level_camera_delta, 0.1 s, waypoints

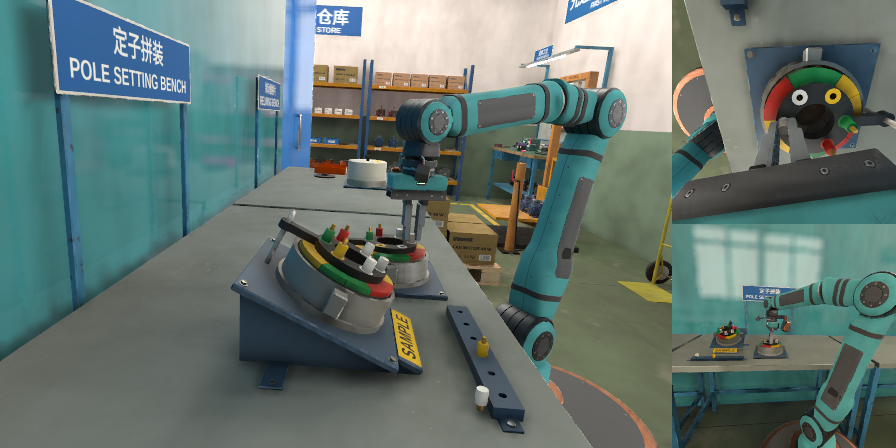R 167 224 879, 0 100 -1, -99 -1 -14, 13. Base. Camera 321, 1 23 97, 100 -6 0

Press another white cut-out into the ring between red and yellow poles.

R501517501502500500487 B499500500
